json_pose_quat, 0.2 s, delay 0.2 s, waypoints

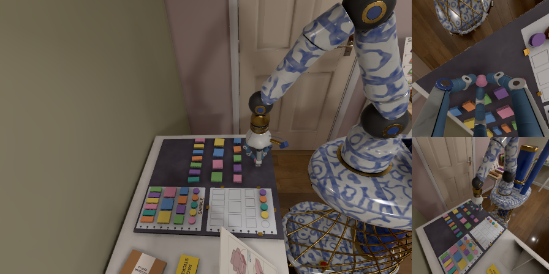R 406 -29 48, 0 -1 -100, 87 50 0, 20, tips 0 -17 146, 18 11 146, -15 8 146. Base. Camera 473 565 715, 14 -72 -68, -99 -9 -11
{"arm": {"position": [0.406, -0.029, 0.048], "rotation": [0.002, 0.502, 0.865, -0.003], "gripper": 0.020, "thumb": [0.000, -0.017, 0.146], "index": [0.018, 0.011, 0.146], "middle": [-0.015, 0.008, 0.146]}, "base": [0.000, 0.000, 0.000]}

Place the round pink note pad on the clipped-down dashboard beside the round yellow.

{"arm": {"position": [0.402, 0.064, 0.050], "rotation": [0.002, 0.495, 0.869, 0.001], "gripper": 0.016, "thumb": [0.000, -0.015, 0.146], "index": [0.015, 0.009, 0.145], "middle": [-0.013, 0.008, 0.146]}}
